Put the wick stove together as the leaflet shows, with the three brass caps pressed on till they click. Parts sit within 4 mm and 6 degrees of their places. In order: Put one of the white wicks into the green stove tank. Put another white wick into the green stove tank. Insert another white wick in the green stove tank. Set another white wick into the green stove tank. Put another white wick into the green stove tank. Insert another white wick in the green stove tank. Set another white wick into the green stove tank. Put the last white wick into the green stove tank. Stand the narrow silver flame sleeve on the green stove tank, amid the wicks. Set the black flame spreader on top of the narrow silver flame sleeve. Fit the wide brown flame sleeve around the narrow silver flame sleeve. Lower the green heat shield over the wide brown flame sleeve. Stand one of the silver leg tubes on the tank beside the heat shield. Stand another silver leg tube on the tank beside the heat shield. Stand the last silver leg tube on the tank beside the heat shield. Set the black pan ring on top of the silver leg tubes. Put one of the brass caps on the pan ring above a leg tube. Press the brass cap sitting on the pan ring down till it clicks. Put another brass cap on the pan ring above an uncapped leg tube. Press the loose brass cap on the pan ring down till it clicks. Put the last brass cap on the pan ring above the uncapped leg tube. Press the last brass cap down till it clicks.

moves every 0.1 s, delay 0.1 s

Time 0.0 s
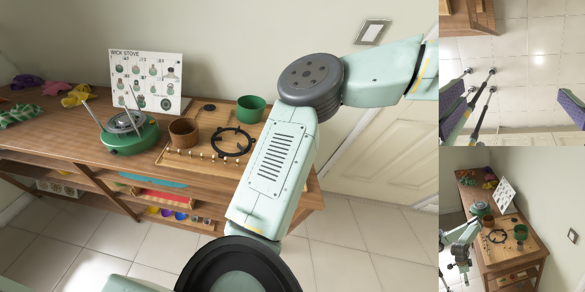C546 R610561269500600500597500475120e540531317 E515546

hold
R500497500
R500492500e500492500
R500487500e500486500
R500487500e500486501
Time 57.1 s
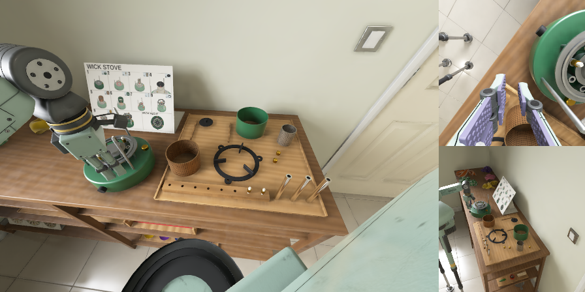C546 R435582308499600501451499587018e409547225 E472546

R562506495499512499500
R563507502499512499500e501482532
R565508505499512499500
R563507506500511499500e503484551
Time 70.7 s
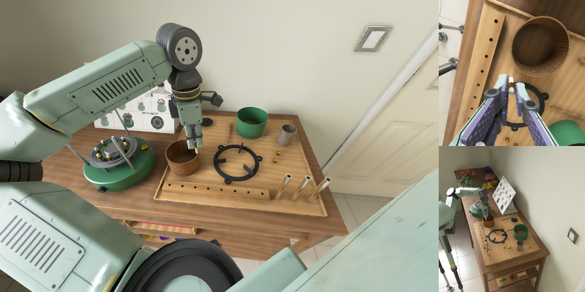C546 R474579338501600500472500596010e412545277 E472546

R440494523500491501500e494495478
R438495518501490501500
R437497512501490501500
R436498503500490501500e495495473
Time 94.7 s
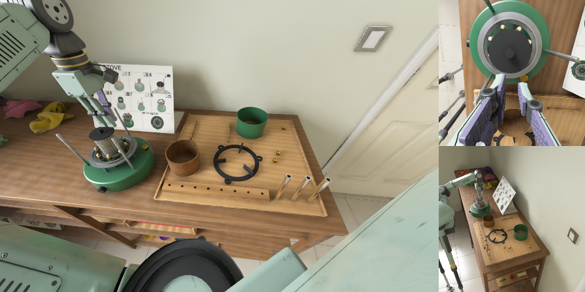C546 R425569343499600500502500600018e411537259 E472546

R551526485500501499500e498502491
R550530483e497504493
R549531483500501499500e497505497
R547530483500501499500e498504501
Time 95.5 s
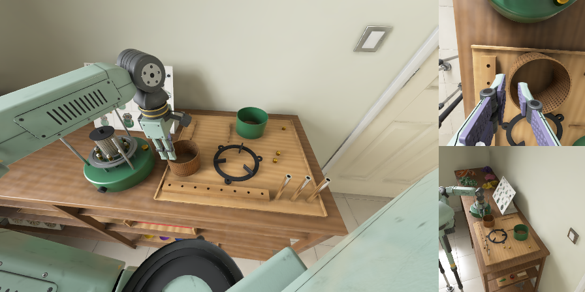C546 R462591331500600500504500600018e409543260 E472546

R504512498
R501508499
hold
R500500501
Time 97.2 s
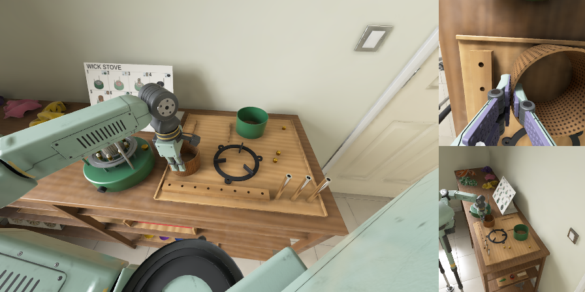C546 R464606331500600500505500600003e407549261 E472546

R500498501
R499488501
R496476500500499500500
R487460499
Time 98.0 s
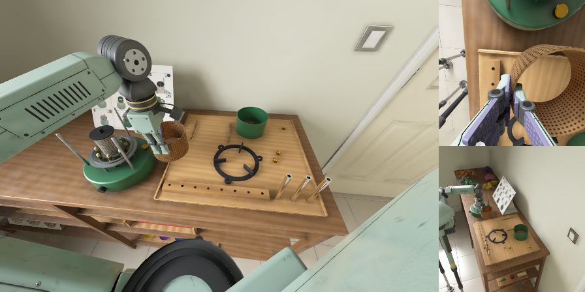C546 R450574330501600500501500600003e409540254 E472546

R467446500501497501500
R462449499501497501500
R457457499500497500500
R448471499500497500500e503493494
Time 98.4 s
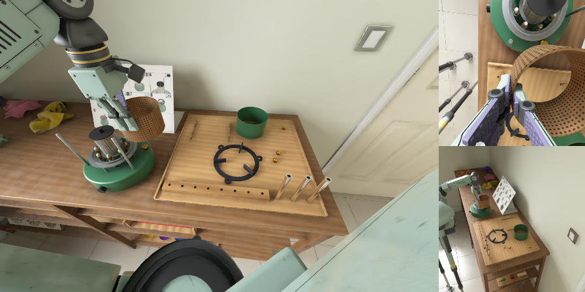C546 R435555330501600501497499600003e412534252 E472546

R442488499500497501500e500498492
R441503499501497501500e496506492
R446515499501497501500
R461524499
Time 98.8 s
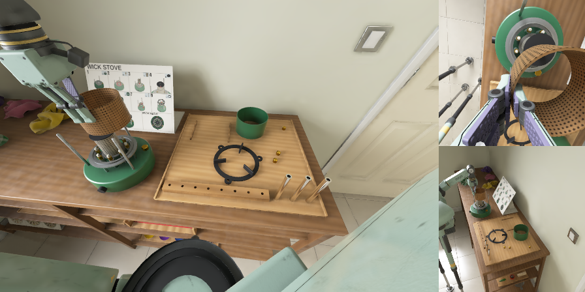C546 R411555329501600502493499600003e410536249 E472546

R478530500500499501500e495510490
R492537501e498505486
R497543500e495512486
R499536500e494514490
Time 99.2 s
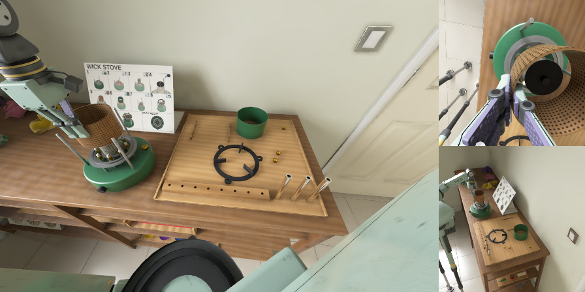C546 R405573329500600501492499600003e408541244 E472546

R500523500
R501510500
hold
hold
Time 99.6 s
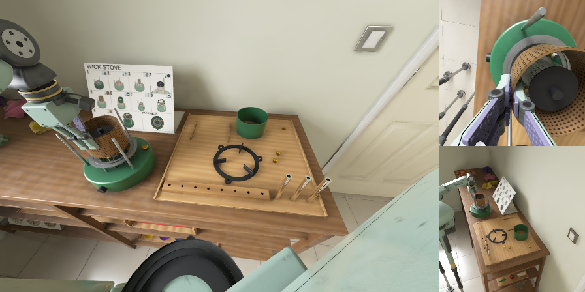C546 R405577329500600501492499600003e407544242 E472546

hold
R500500500
R500503500501500501500
R501505500
R500505500
R500505500
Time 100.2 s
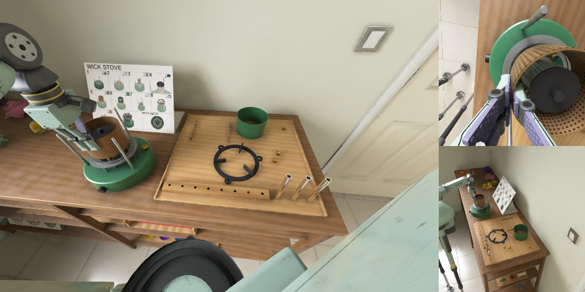C546 R405579329499600502492498600003e407545241 E472546

R500505500
R500505500
R500505500
R500505500
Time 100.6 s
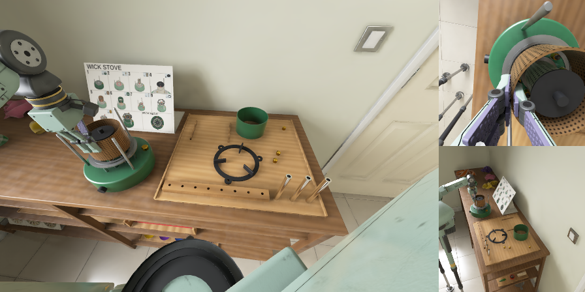C546 R405581329499600502492498600003e406546241 E472546

R500505500
R500505500
R500504500
R500502500
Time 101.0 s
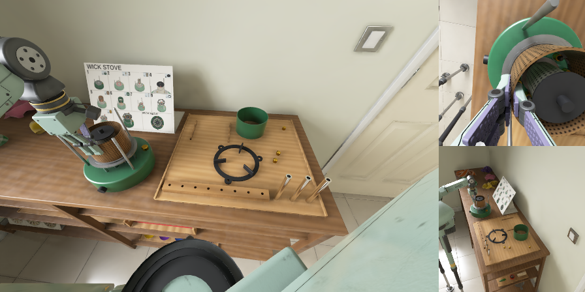C546 R405584329499600502492498600003e406547241 E472546

hold
hold
R501500500500500501510
R501500500500500501506
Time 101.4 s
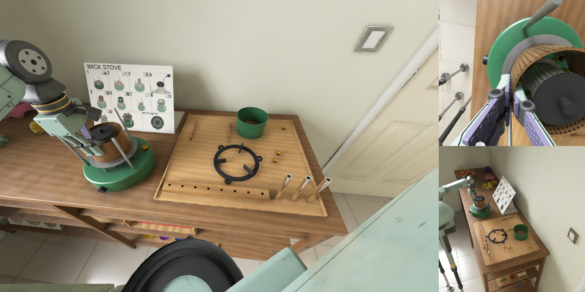C546 R405584329499600502492498600006e406547241 E472546

R500500500500500500500
hold
R500497500
R500486500
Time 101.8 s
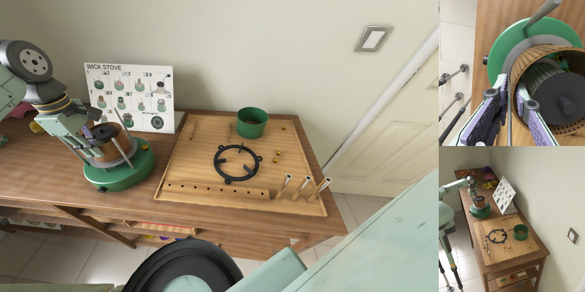C546 R405583329499600502492498600012e406547241 E472546

R501474501
R503463501
R508457502
R520460504
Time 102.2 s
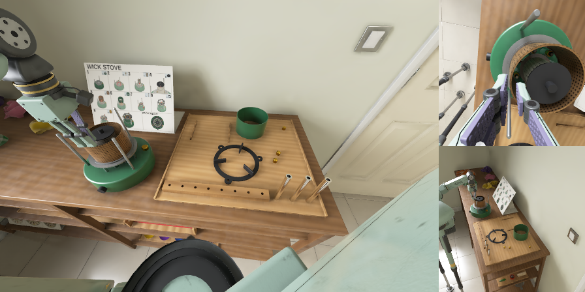C546 R408566330499600502492498600012e409540244 E472546

R533468508500501500500
R546482512
R554494514499502500500
R557501516
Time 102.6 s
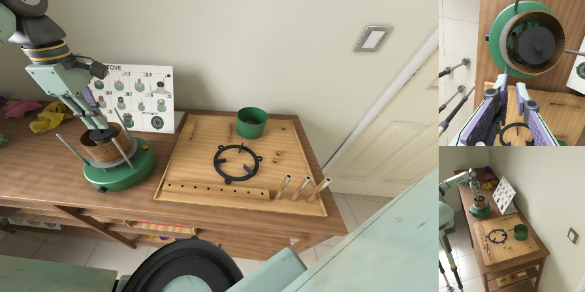C546 R428559335499600501494499600012e413532251 E472546

R557506518500501499500e509489523
R556510520500502499500e506498530
R556512522e504506539
R554515523500501499500
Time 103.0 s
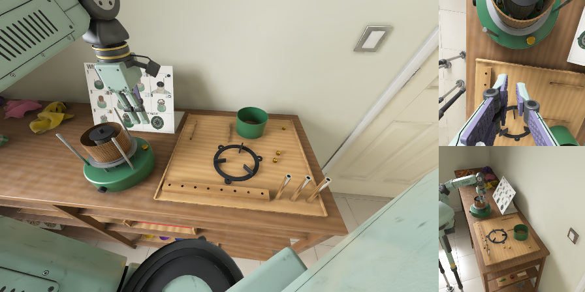C546 R450563343499600501496499600012e416531265 E472546

R552516523500501499500e511504540
R553516524500502499500e512511546
R552517525e516509546
R553518525501502500500
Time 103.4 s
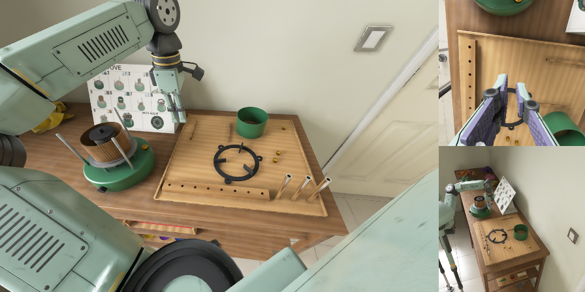C546 R476571355499600500499500600012e422533284 E472546

R552517524501502500500e523506541
R553517524e525515546
R552518525500501499500e529514544
R552517524500502499500e533508538
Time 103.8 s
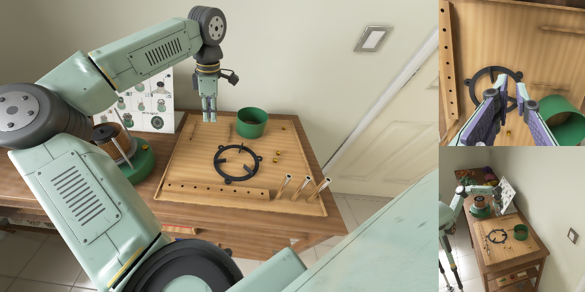C546 R499579366499600500501500600012e433537304 E472546

R553517524
R551517525501501500500
R550517525501502500506
R551517524
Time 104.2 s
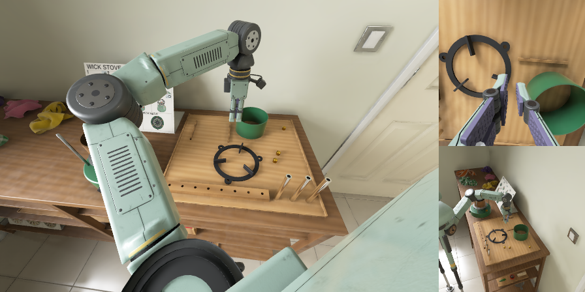C546 R519585375499600500503500600012e451540319 E472546

R546515522501501499500
R533511517501501499500
R520509511
R509510505
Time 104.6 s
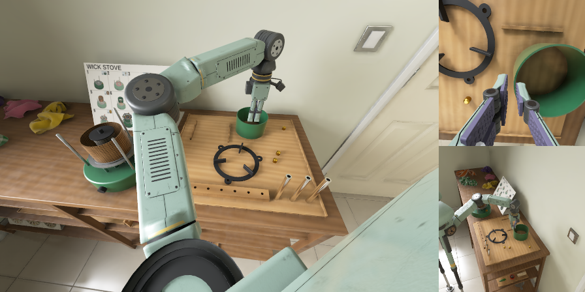C546 R536591383500600500504500600014e466544327 E472546

R502510502
R499506501
hold
hold
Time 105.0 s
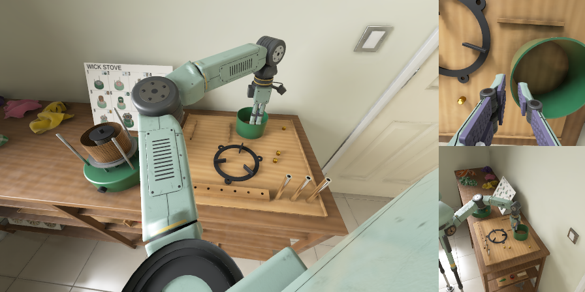C546 R536593383500600500504500600018e466545327 E472546

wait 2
R500507499
R500515499500501500500
R499516500
R499512500500500500482
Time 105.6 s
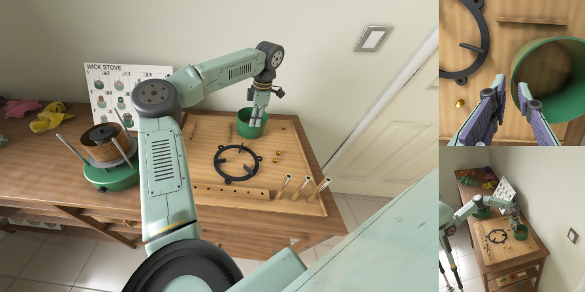C546 R535599383500600500505500600018e465547327 E472546

R500506500
hold
hold
hold
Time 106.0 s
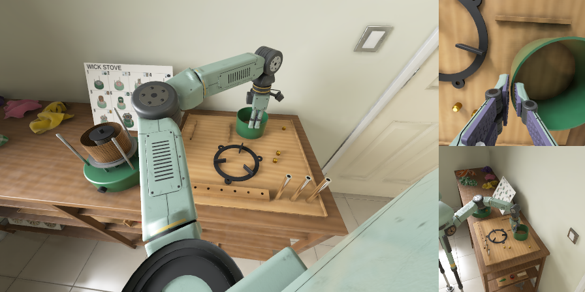C546 R536600383500600500505500600003e464548328 E472546

hold
R500498500
R498489499
R494479497
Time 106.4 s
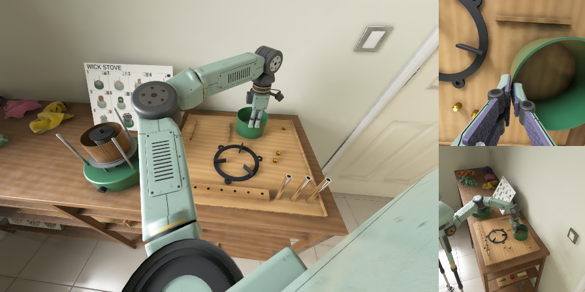C546 R535597382500600500505500600003e464547327 E472546

R478471492500499500500
R460467486500498500500
R450468482500497500500
R446471480500497500500
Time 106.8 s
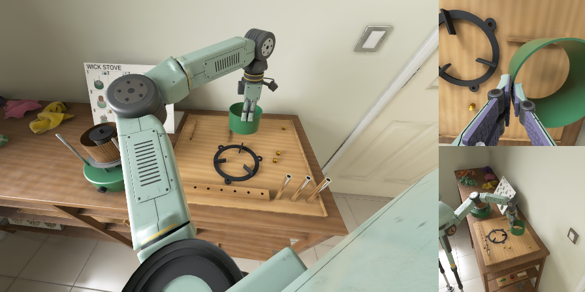C546 R518584376500600500502500600003e453541320 E472546

R446473480500498500500
R446474480500498500500
R446474480500497501500
R446474480500497501500
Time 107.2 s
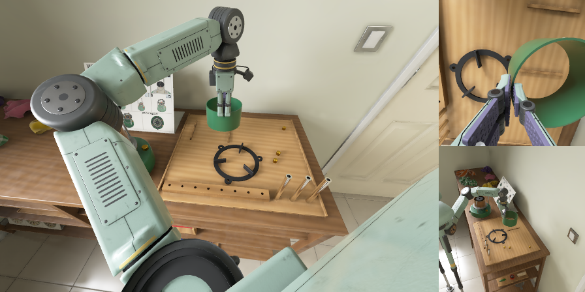C546 R497574368500600501499499600003e436536305 E472546

R445474479499497500500
R445473480500497500500
R447474481500498501500
R446473480500498501500
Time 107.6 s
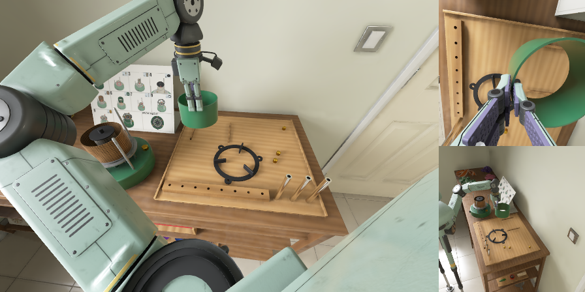C546 R471561358500600501494499600003e425534290 E472546

R447474480500497500500
R444474480500497500500
R445476479500498501500e489494468
R446478478500498501500e494487464
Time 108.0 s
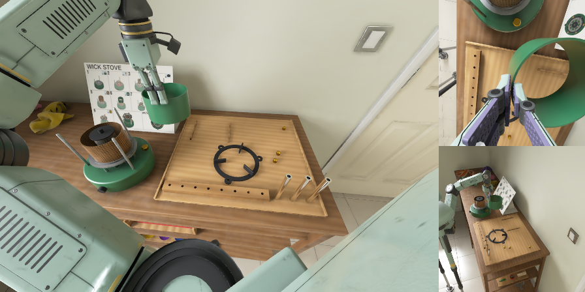C546 R450551350500600501491499600003e418532276 E472546

R445481475500497501500e496484460
R445486474500497501500e498486460
R444491472500497501500e497491461
R446496470500497500500e496497463
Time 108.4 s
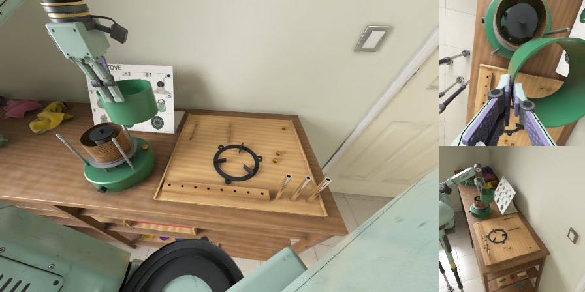C546 R423545337500600500486500599003e417527259 E472546

R450505470501497500500e493505467
R455515473e491512470
R471530483500499501500
R488543493
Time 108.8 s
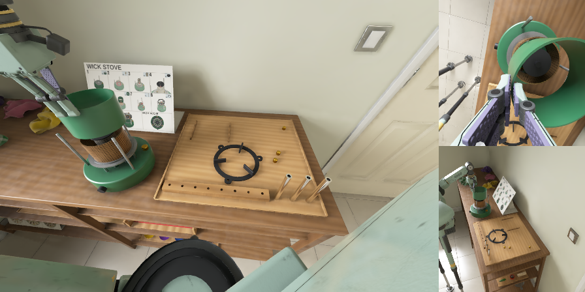C546 R407554327500600501484499599003e413531246 E472546

R498548500
R500546500
R501532500
R500519500
